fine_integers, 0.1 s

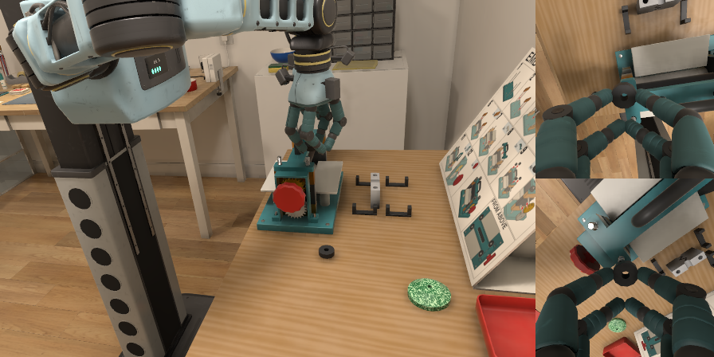R 441 -99 972, 1 0 -100, 60 80 0, 22, tips 18 -18 131, 19 20 131, -19 7 127, -19 -8 127. L 408 88 971, 1 0 -100, -17 -99 0, 20, tips 19 17 130, 19 -19 131, -19 -5 127, -19 6 126. Base. Camera 546 -757 1257, -26 85 -46, 96 24 -10
44094,-9938,97163,9961,29719,-29,2248,1844,-1843,13131,1857,2025,13137,-1857,739,12678,-1857,-751,12711,40808,8812,97134,-31283,2700,-190,2022,1873,1722,13044,1857,-1920,13051,-1857,-545,12659,-1857,650,12640,0,0,0

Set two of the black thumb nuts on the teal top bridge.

43515,-9784,96704,8769,30201,-33,714,1841,-991,12887,1857,540,12630,-1857,692,12648,-1857,-642,12663,40077,8351,96682,-31327,2010,-15,531,1872,482,12620,1957,-20,12351,-1857,-45,12459,-1857,150,12440,6,9,3
